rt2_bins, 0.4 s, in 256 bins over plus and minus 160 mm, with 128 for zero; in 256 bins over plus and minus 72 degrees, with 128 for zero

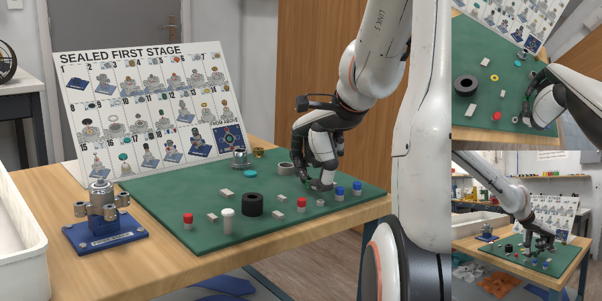R 517 -339 23, 1 0 -100, 94 -33 1, 5, tips 24 46 154, 26 83 157, 9 62 93, -14 57 83, -30 58 75. Base. Camera -97 340 406, 75 -57 -32, -61 -79 0

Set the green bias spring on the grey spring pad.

0 139 174 144 128 128 117 255 128 128 128 128 128 128 128 128 128 128 129 127 128 128 128 128 128 128
